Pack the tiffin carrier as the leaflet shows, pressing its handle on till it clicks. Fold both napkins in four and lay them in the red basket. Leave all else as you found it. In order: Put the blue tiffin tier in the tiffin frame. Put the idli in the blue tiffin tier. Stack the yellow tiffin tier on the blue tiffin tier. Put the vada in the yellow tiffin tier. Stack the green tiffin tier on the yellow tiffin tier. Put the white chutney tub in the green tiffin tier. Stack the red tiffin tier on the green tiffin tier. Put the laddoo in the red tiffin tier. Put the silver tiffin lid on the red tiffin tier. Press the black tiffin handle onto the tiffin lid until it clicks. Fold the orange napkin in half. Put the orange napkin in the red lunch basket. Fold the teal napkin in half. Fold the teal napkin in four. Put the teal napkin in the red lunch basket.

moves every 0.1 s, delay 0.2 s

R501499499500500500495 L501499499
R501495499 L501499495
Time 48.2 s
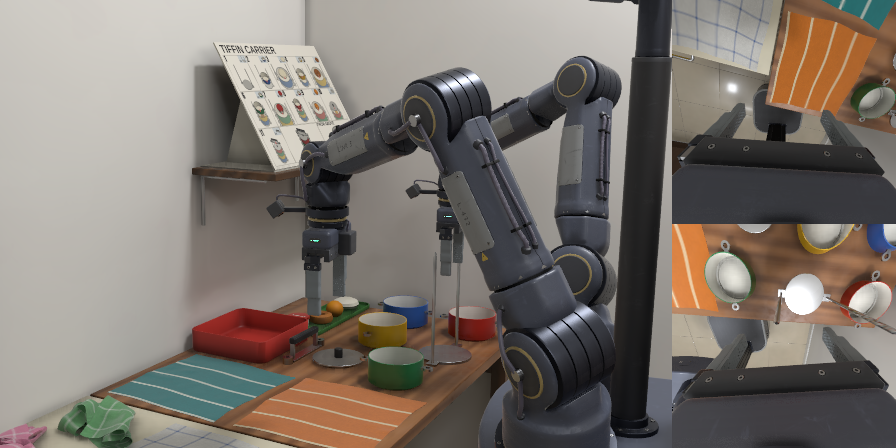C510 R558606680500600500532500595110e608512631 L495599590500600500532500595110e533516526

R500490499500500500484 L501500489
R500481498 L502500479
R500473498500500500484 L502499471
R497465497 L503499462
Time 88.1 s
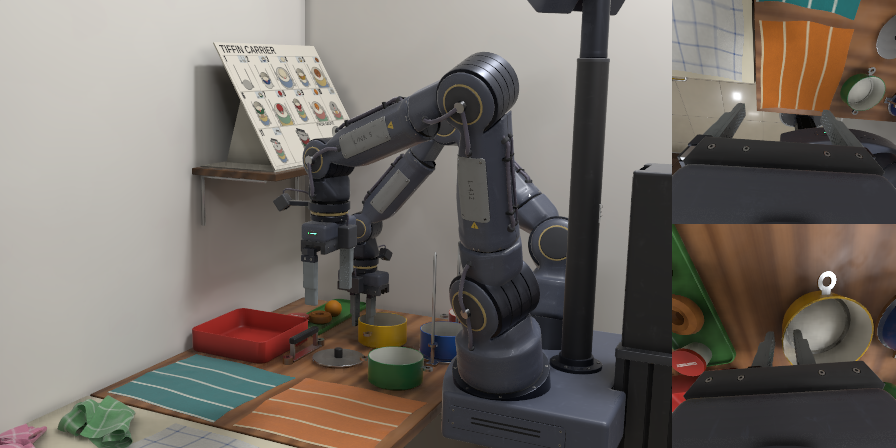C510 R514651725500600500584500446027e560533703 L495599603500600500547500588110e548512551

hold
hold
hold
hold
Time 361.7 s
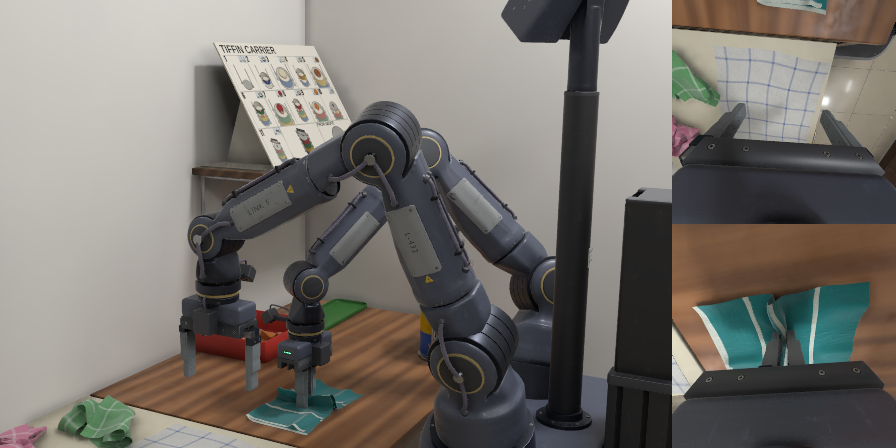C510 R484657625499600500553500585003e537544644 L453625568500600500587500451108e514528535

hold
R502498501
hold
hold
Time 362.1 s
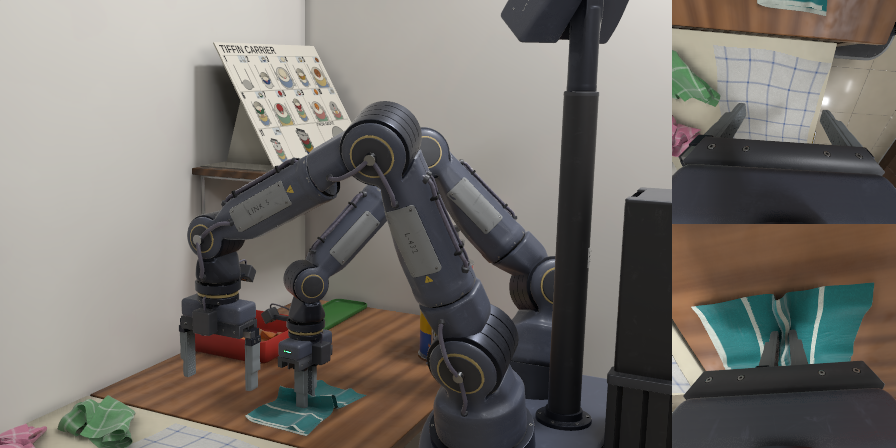C510 R485657625500600500553500585025e537543645 L453625568500600500587500451108e514528535

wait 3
R502500500
R504500499
R506500498
R506500497500501500500
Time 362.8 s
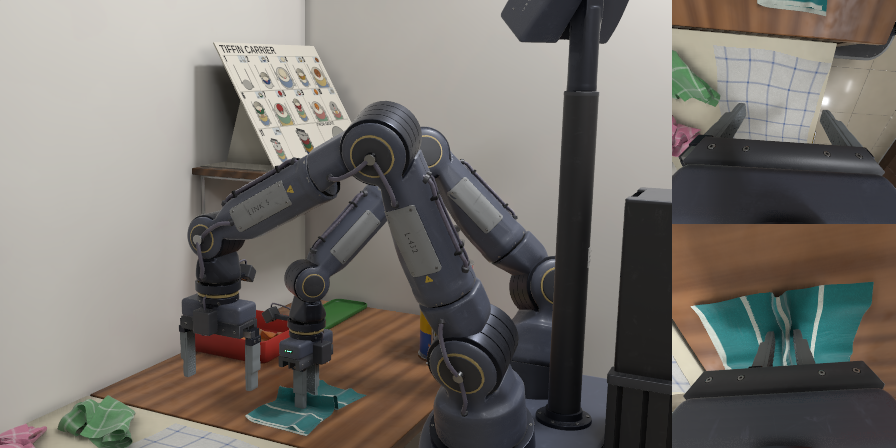C510 R485657625500600500553500585026e538543644 L453625568500600500587500451108e514528535

R505500498
R504500498
hold
hold
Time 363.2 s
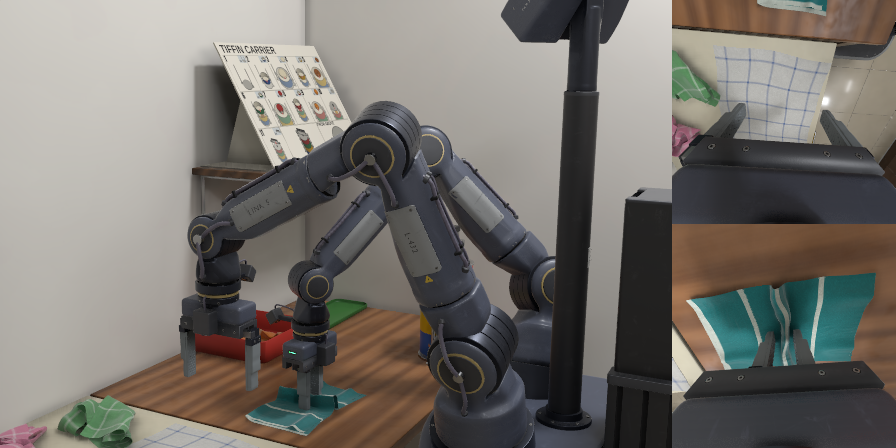C510 R487657624500600500554500584026e538542644 L453625568500600500587500451108e514528535

hold
R502499500500500500490
R502499500500500500490
R501499501500500500490
R501500501
R501500500500500500491
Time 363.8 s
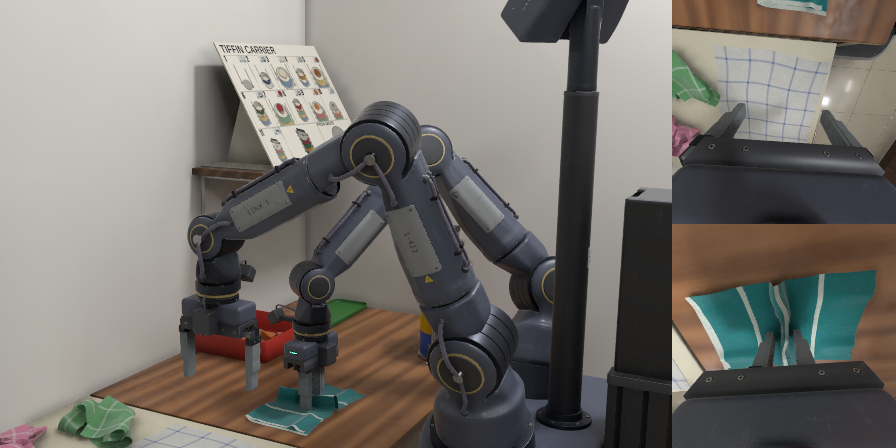C510 R487657623500600500554500584025e538542644 L453625568500600500587500451108e514528535

R501500500500500500492
hold
R501500501500500500495
hold
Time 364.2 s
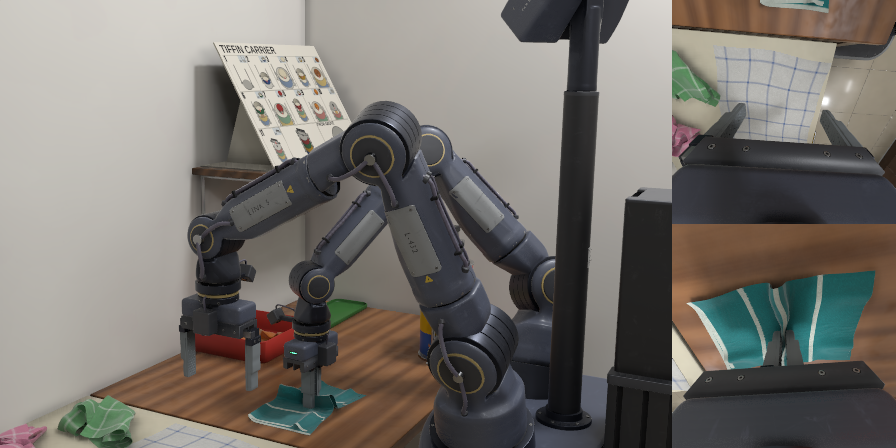C510 R487657624500600500554500584006e538542644 L453625568500600500587500451108e514528535

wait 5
R501498500
R501496500
R501493500
R501490500
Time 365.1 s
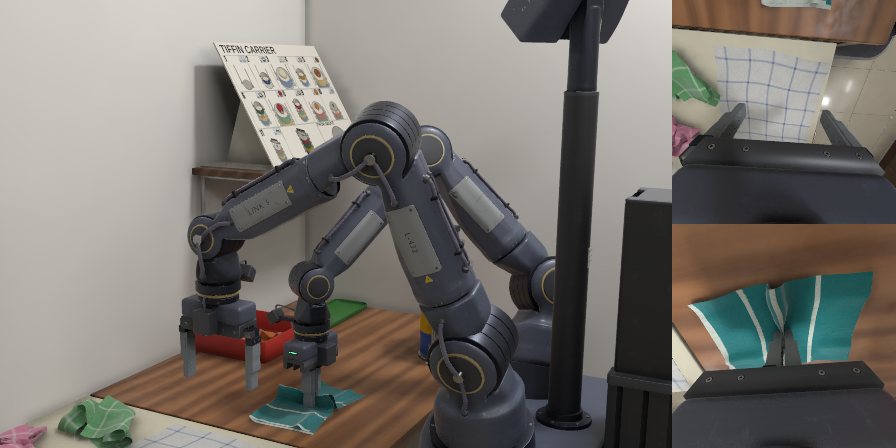C510 R487657624500600500554500584003e539542644 L453625568500600500587500451108e514528535

R501488500
R501486500
R501484500
R501483500
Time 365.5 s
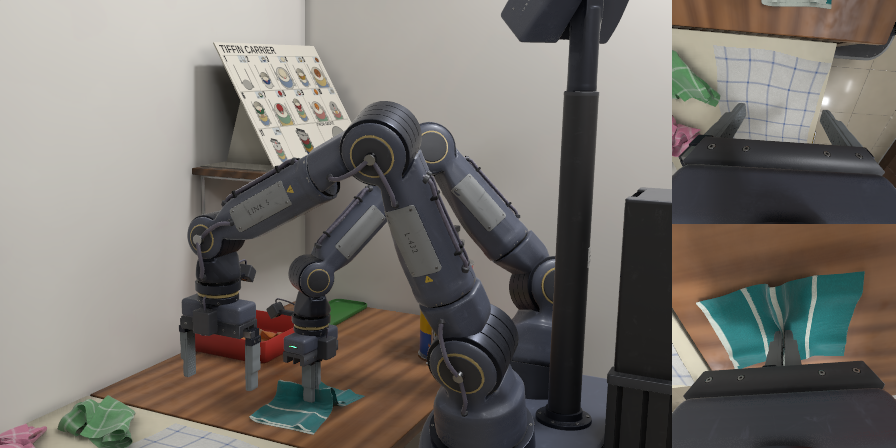C510 R487653624500600500554500584003e541540644 L453625568500600500587500451108e514528535

R501482500
R501483500
R501483500
R501483501
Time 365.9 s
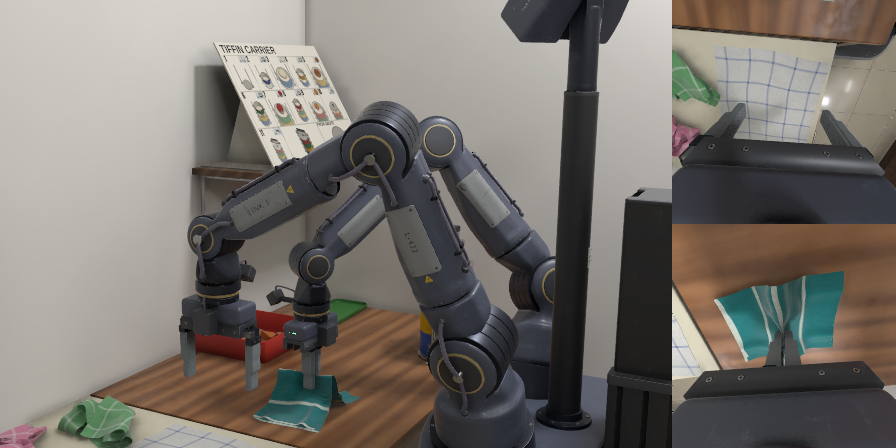C510 R487646624500600500554500584003e544537645 L453625568500600500587500451108e514528535

R502483501
R501483500
R501483500
R501482500
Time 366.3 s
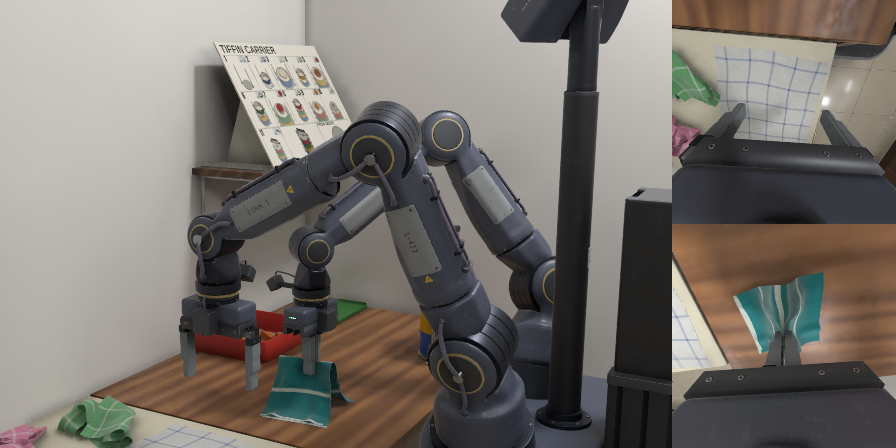C510 R487640624500600500554500584003e548535646 L453625568500600500587500451108e514528535

R501482501
R501483500
R501485500
R501486500
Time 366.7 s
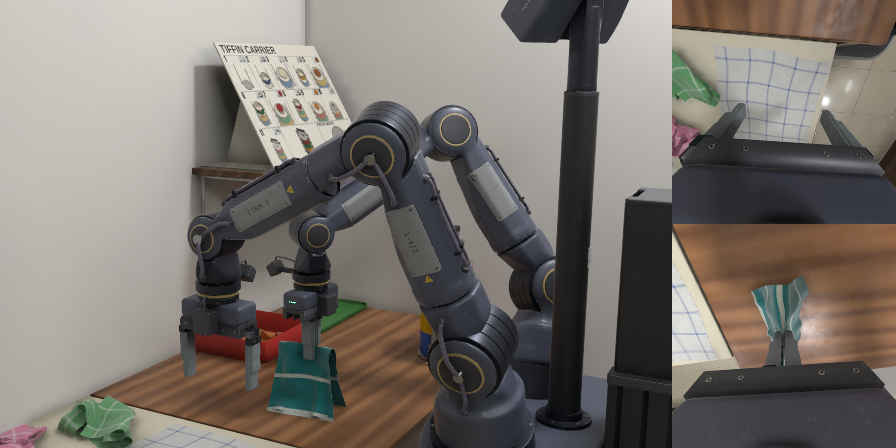C510 R487633624500600500554500584003e551533646 L453625568500600500587500451108e514528535

R501488501
R502491500
R502494500
R501495500
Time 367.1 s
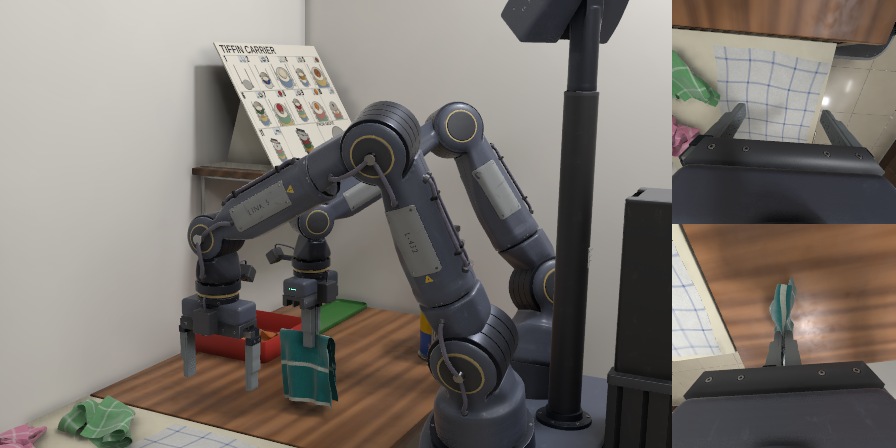C510 R487627624500600500554500584003e553532647 L453625568500600500587500451108e514528535

hold
hold
hold
hold
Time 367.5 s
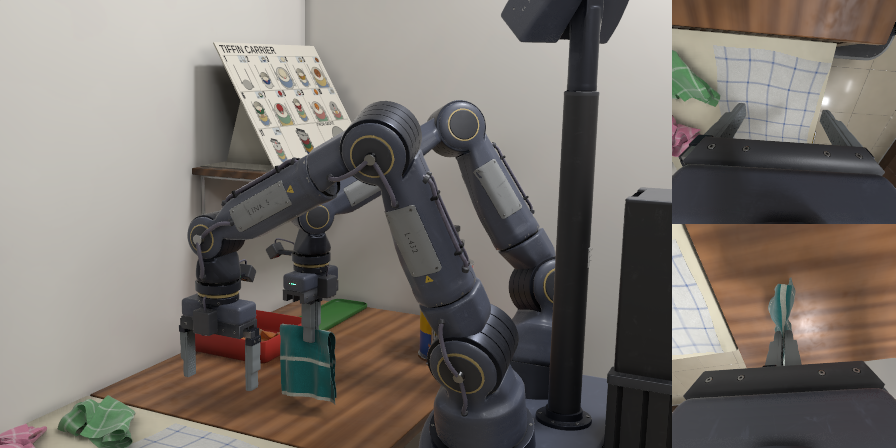C510 R487626624500600500554500584003e553532647 L453625568500600500587500451108e514528535

hold
R501500501
hold
hold
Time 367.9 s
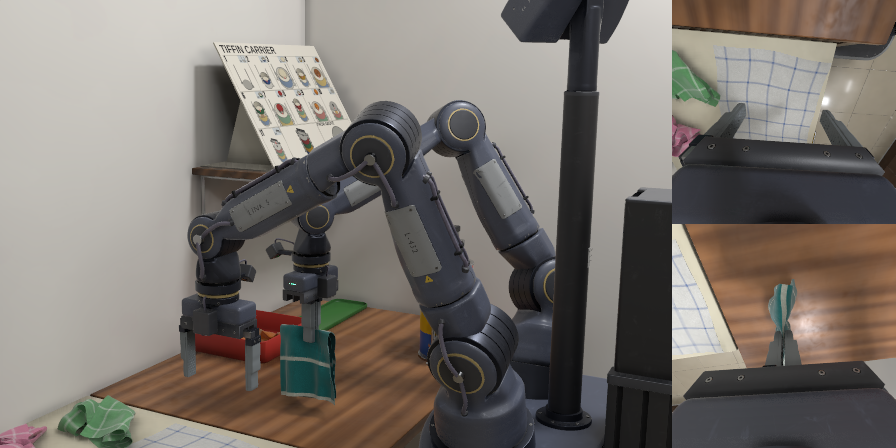C510 R487626624500600500554500584003e553532647 L453625568500600500587500451108e514528535

R502499501
hold
hold
hold
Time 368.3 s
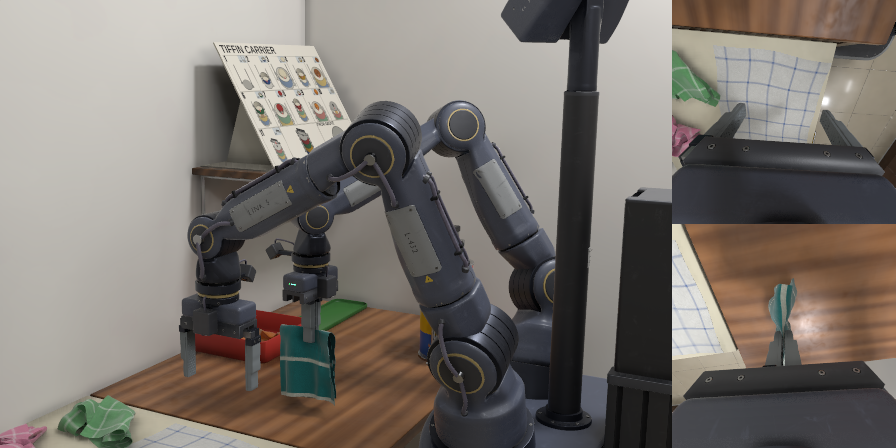C510 R487626624500600500554500584003e553531647 L453625568500600500587500451108e514528535

hold
hold
hold
R502500502500502500500
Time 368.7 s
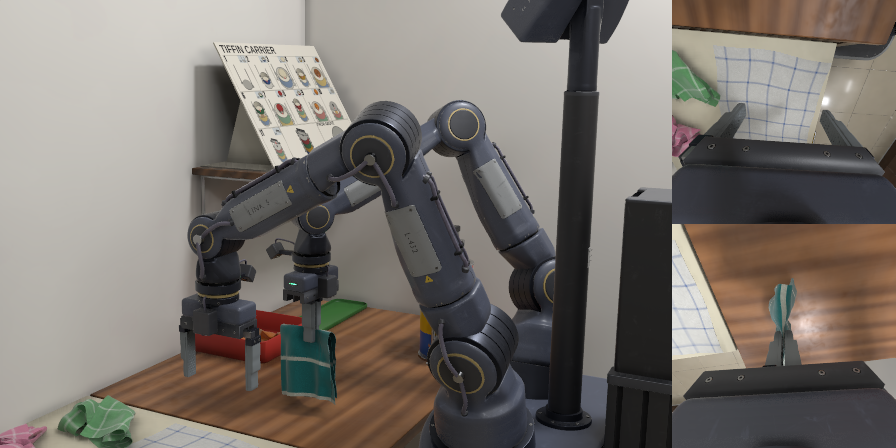C510 R487626624500600500554500584003e553531647 L453625568500600500587500451108e514528535

R502500505500505500500
R503499508500507500500
R504499511500510500500
R505499514500512500500
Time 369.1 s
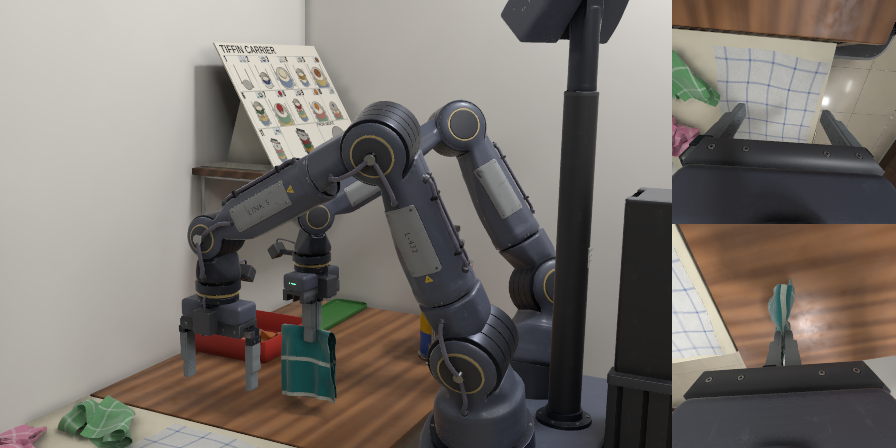C510 R488626626500600500559500581003e554531647 L453625568500600500587500451108e514528535

R506499516500514501500
R506498517500515501500
R506498517500515500500
R505499517500515500500
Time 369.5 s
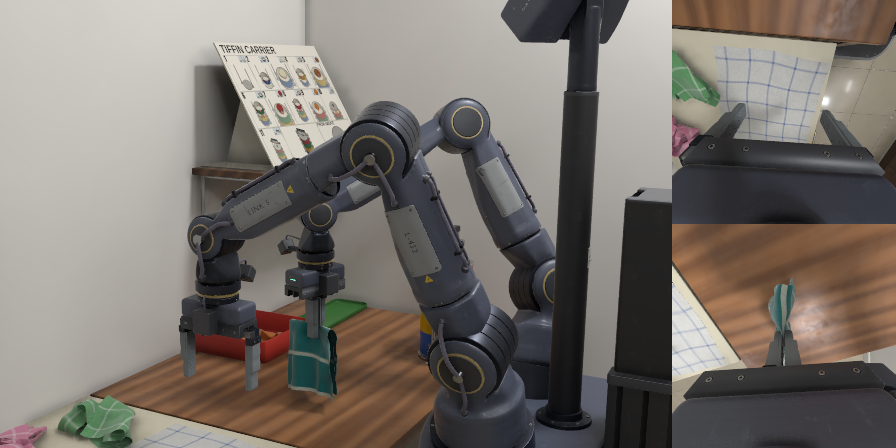C510 R489626632499600500573500568003e557530649 L453625568500600500587500451108e514528535

R505499517500515500500
R506499517500515500500
R506499517500515500500
R505499517500515500500
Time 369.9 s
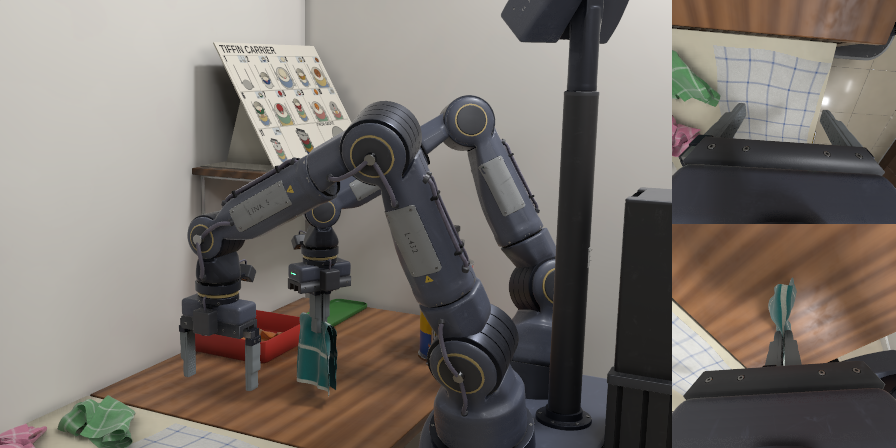C510 R491626639500600500586500551003e559529650 L453625568500600500587500451108e514528535

R505499517500515500500
R505499517500515500500
R505499517500515500500
R505500518500515500500
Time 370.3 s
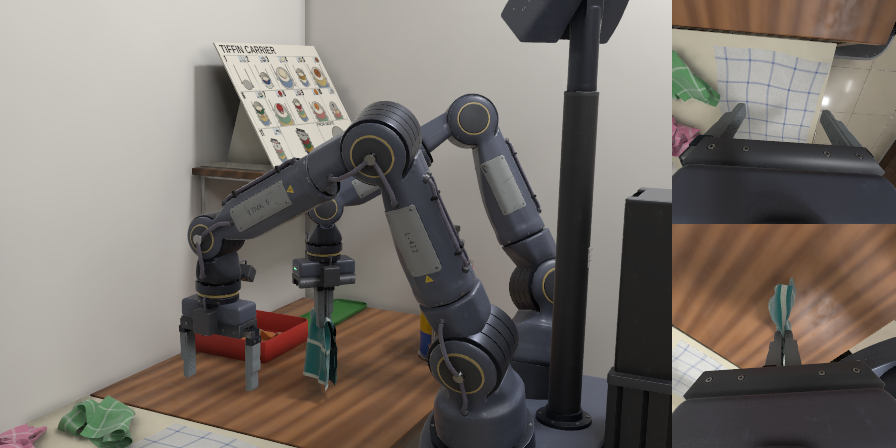C510 R493626646500600500595500532003e561528651 L453625568500600500587500451108e514528535

R505500519500515500500
R506499520500514499500
R506499521500515499500
R505500522500515499500
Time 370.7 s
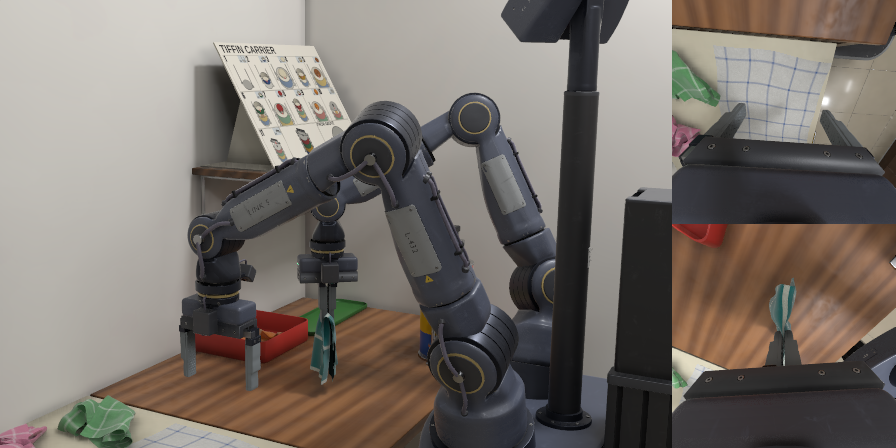C510 R495626653501600500599500511003e562528653 L453625568500600500587500451108e514528535

R505500522500515499500
R505500522500515498500
R505500522500515498500
R504501522500515498500
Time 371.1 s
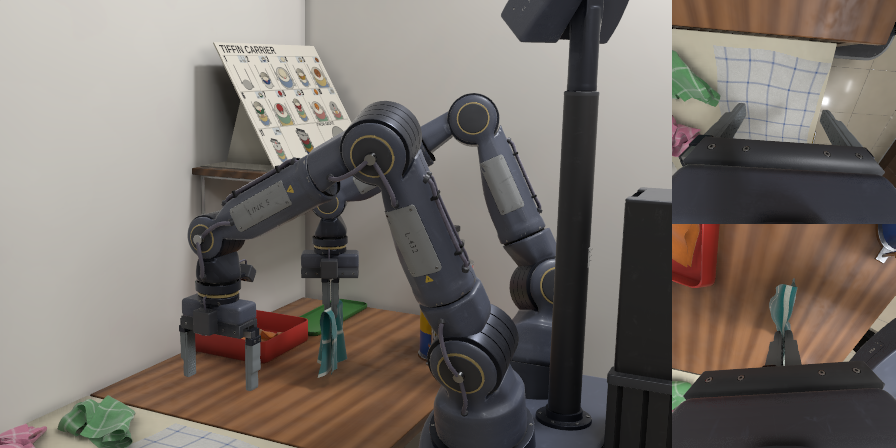C510 R496626662502600499599498490003e563528655 L453625568500600500587500451108e514528535

R504500521500514499500
R504500521500515499500
R502501520500515499500
R500502519500515499500
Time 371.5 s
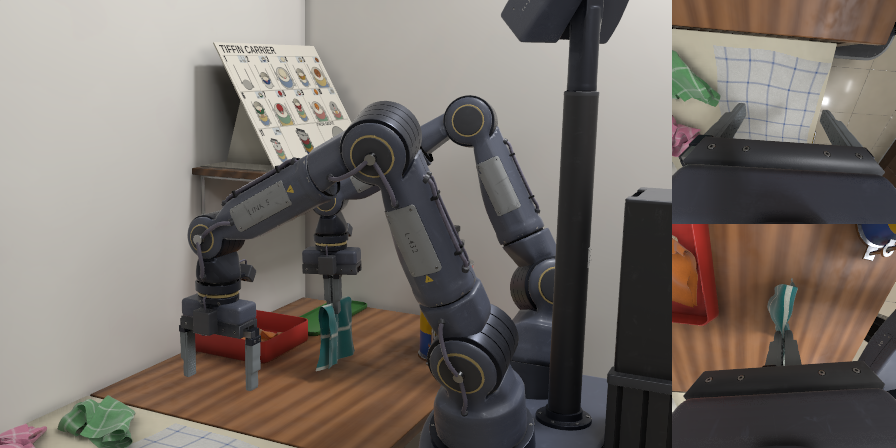C510 R497626671504600498595495469003e562529656 L453625568500600500587500451108e514528535

R498503519500514498500
R495504520499509497500
R491506520498504496500
R487508520498501496500
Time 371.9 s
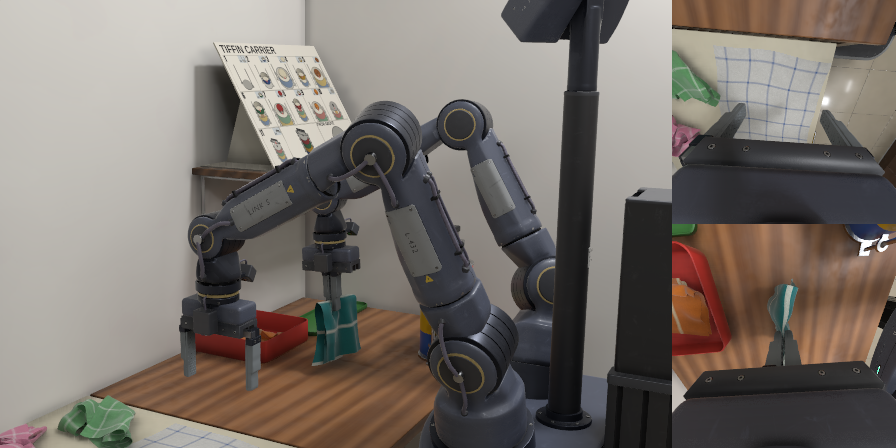C510 R496628679507600496588492452003e557532658 L453625568500600500587500451108e514528535

R483509518498500496500
R482509516498500496500
R481509515498500496500
R480510514498500497500
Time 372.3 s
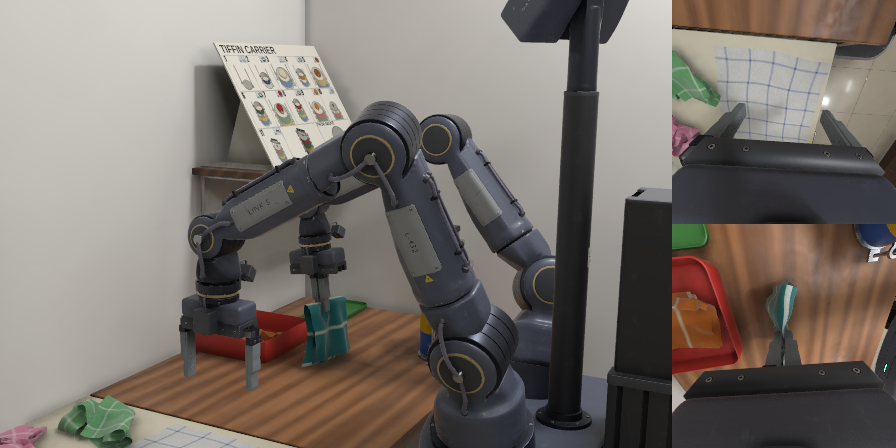C510 R490631687513599493586485452003e547540662 L453625568500600500587500451108e514528535

R480510513
R482509511499500499500
R486507508499500499500
R490505506
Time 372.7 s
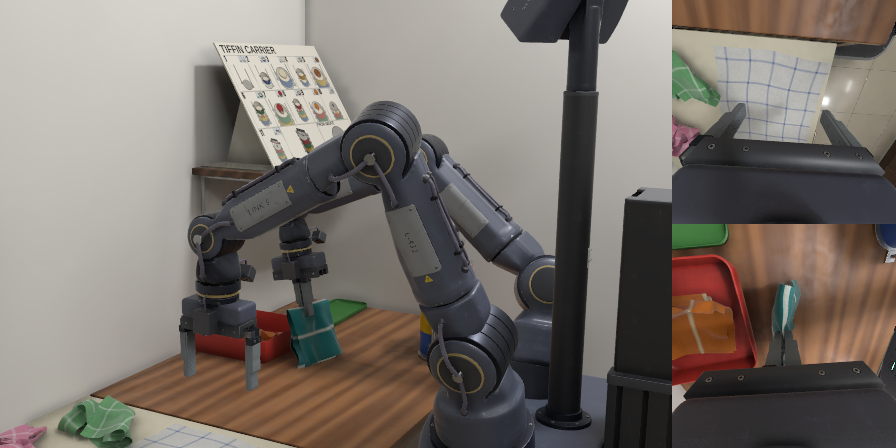C510 R481635692517598491586481452003e538550666 L453625568500600500587500451108e514528535

R494503504
R497501502500500500500
hold
R501499500
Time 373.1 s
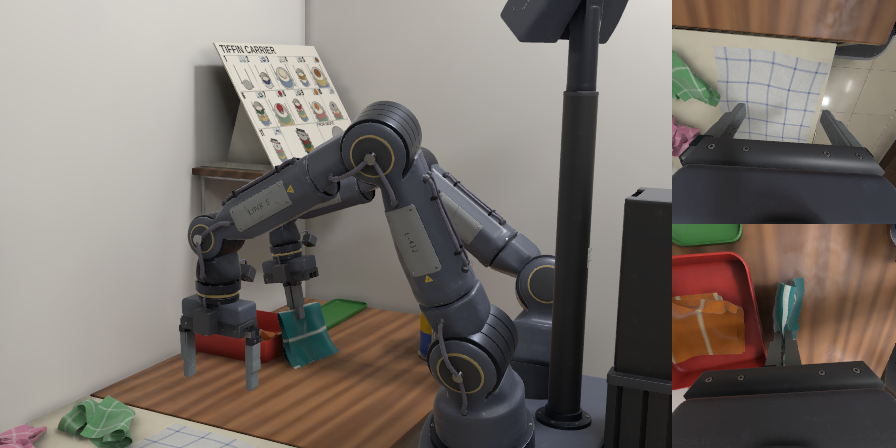C510 R478637694518598490586480453003e535554667 L453625568500600500587500451108e514528535

hold
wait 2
R499499501
R497500503500500501500
R494500505501500502500
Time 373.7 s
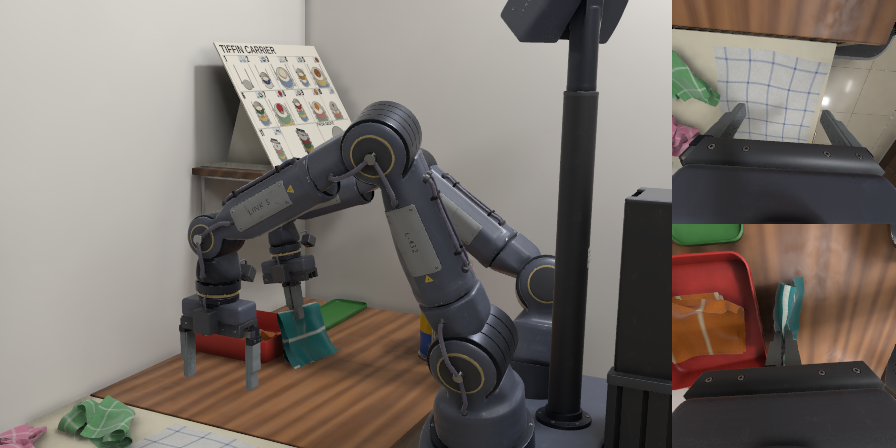C510 R478637694518598490586480453003e534555667 L453625568500600500587500451108e514528535

R491500507502500503500
R489501509502500503500
R487502510502500503500
R485502511502500504500
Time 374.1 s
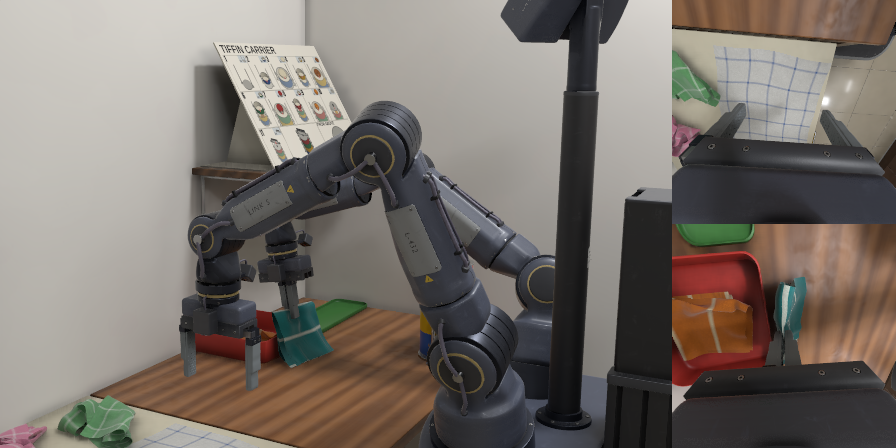C510 R474637697514599492586484452003e533557668 L453625568500600500587500451108e514528535

R485502510503500506500
R485502510504500507500
R485502509504500507500
R484503510504500507500
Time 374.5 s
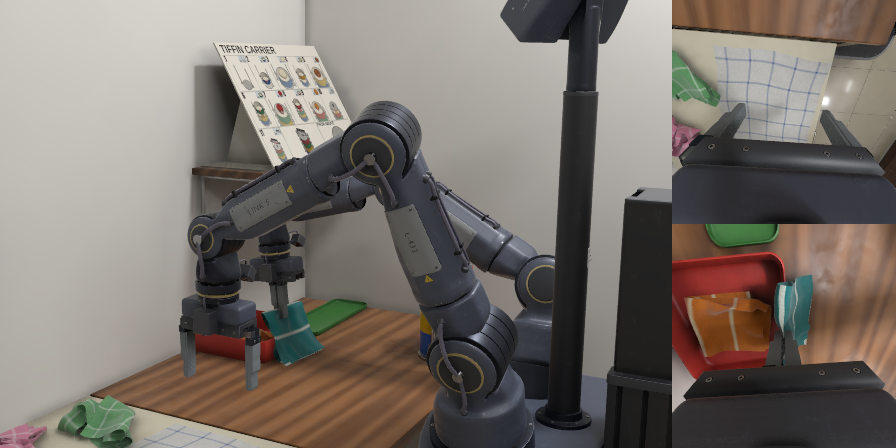C510 R467639701507600496587492452003e531560669 L453625568500600500587500451108e514528535

R484503510504500507500
R484503509504500508500
R484503509504500508500
R484504509504500507500
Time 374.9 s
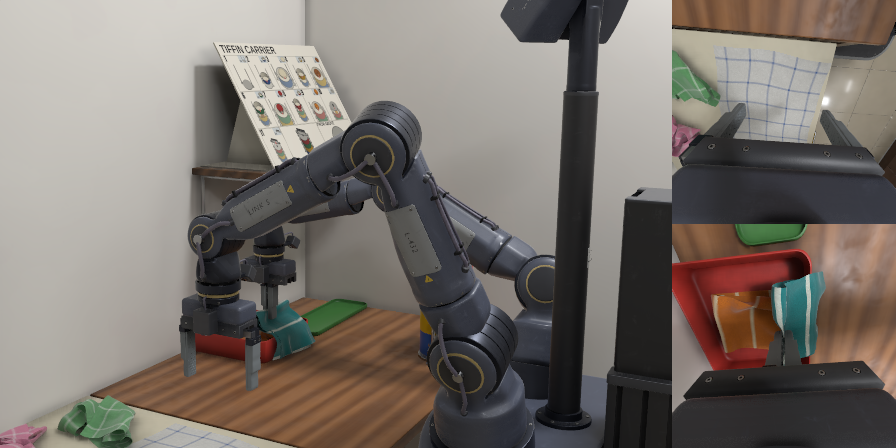C510 R460640705498600502588503452003e530563669 L453625568500600500587500451108e514528535

R485505509504500507500
R487504507503500506500
R490503506502500505500
R493502504502500503500
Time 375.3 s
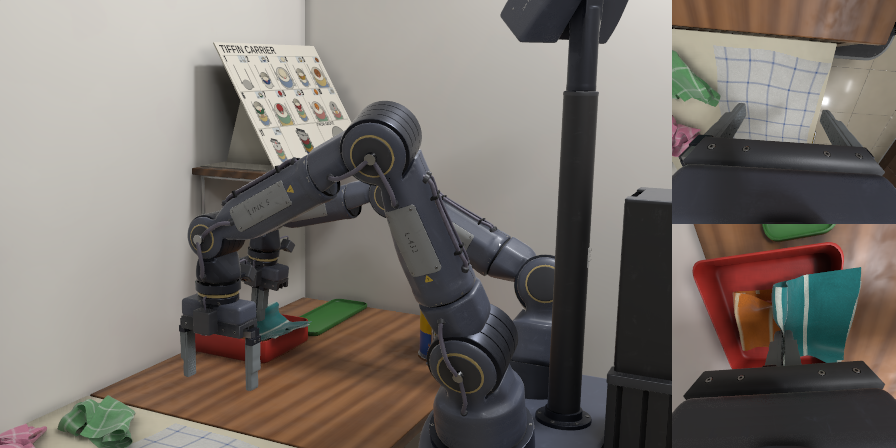C510 R454642709488599507587513452003e529565670 L453625568500600500587500451108e514528535

R496501503501500502500
hold
R500500501500501501500
R501500500
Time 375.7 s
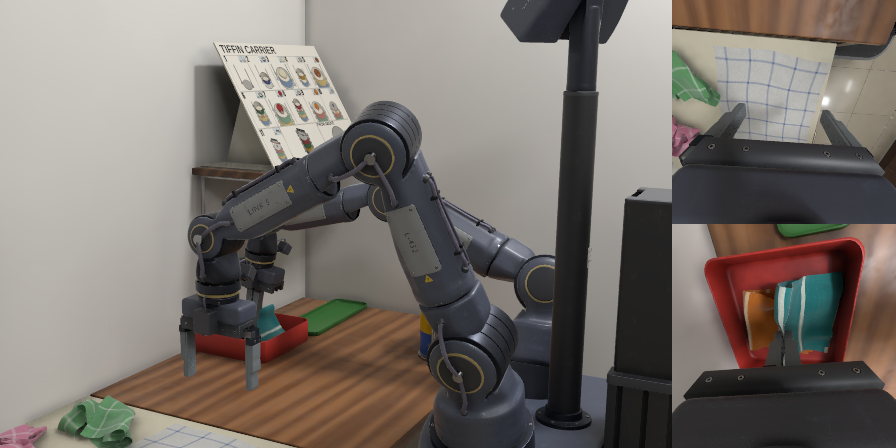C510 R451643710485599508587517453003e528566670 L453625568500600500587500451108e514528535

hold
hold
R500500500
R499501501501499501500
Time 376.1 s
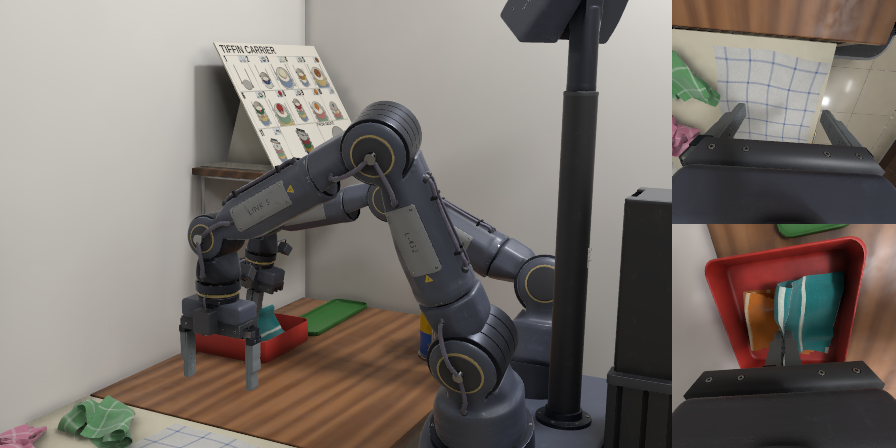C510 R451643710485599508586517452003e528566670 L453625568500600500587500451108e514528535

R497503502502499503500
R495504503502500504500
R494505504502500504500
R494506504502500504500
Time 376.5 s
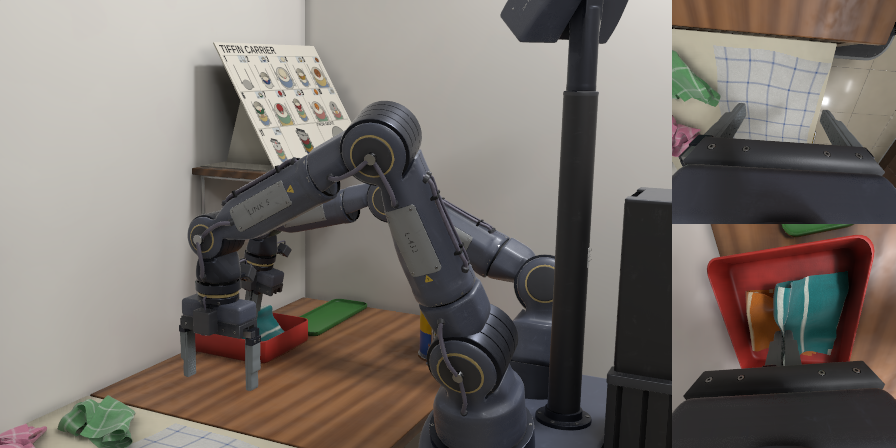C510 R450644711482598510586521453003e528567670 L453625568500600500587500451108e514528535

R494506504502500504500
R494506503502500504500
R495507503502500503500
R495507503502500503500
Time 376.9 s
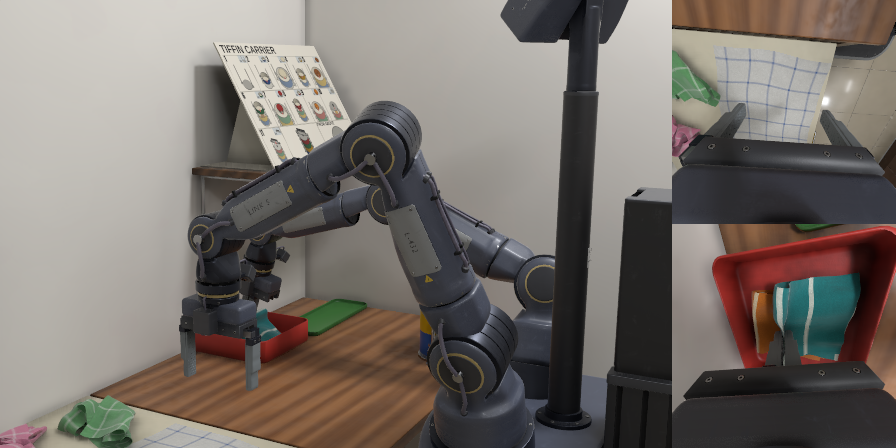C510 R447647712477596513585526454003e527568671 L453625568500600500587500451108e514528535

R496507503
R496506503501500502500
R498504502501500502500
R499502501
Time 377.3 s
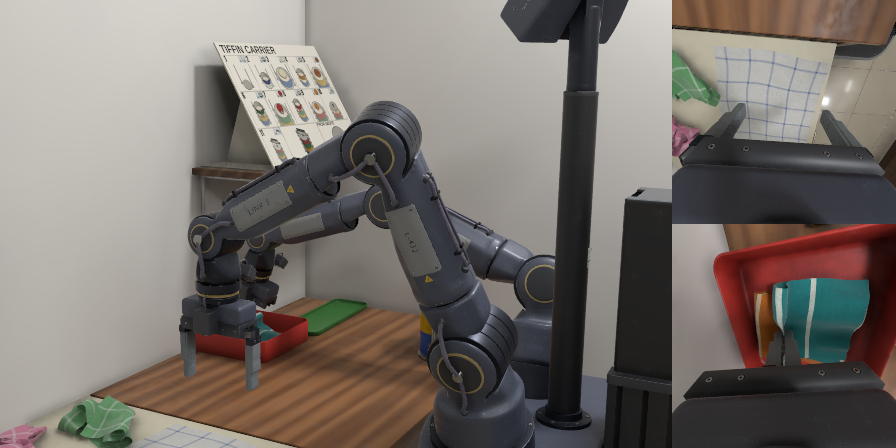C510 R445651714474596514584529454003e526570671 L453625568500600500587500451108e514528535

hold
hold
hold
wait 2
R501499499
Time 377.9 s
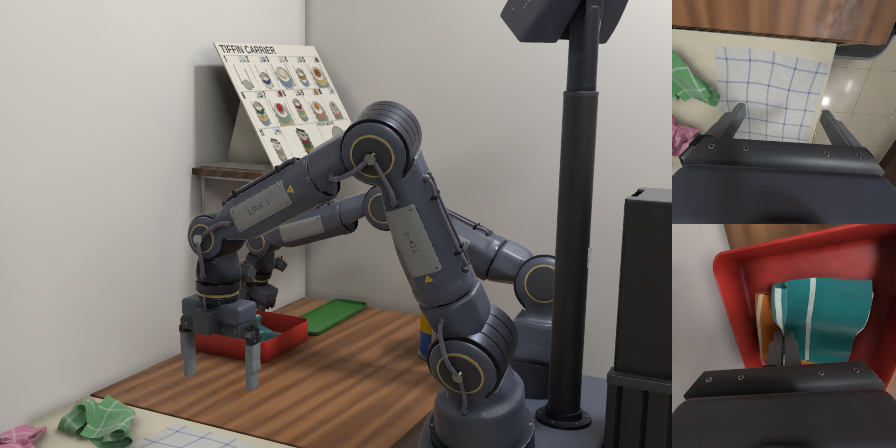C510 R444651714473595515584531455003e526571671 L453625568500600500587500451108e514528535

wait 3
R500498500500500501510
R498498501500500501514
R497498502501500502500
R497498502501500502520
R498497502
R498498502
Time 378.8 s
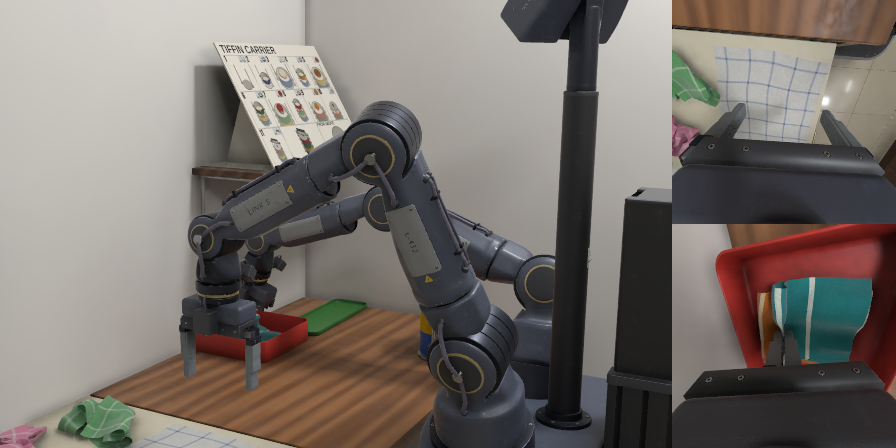C510 R443651714472595516583532455009e526571671 L453625568500600500587500451108e514528535

hold
hold
hold
R500498501501500501500
